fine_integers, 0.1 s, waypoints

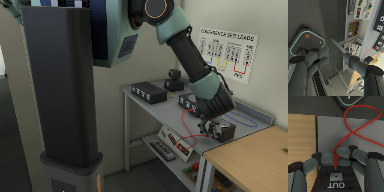R 341 -431 34, -6 5 -100, 54 84 1, 4, tips 0 -12 129, 12 8 130, -12 10 131. L 374 346 178, 13 -57 -81, 59 -62 52, 30, tips 0 24 146, 12 -23 147, -12 -23 147. Base. Camera -600 -439 608, 87 32 -39, 36 -93 3
34056,-43055,3410,-8713,-29440,-418,361,0,-1201,12880,1152,788,13005,-1151,951,13053,37432,34622,17814,23829,8337,-928,2960,0,2392,14563,1152,-2277,14679,-1151,-2277,14678,0,0,0

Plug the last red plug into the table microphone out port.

34902,-43590,3410,-8483,-30103,-40,0,0,101,12026,1151,-235,12434,-1152,-163,12419,37472,34582,17813,23843,8342,-902,2946,0,2436,14596,1152,-2312,14688,-1151,-2312,14688,-1,-3,1
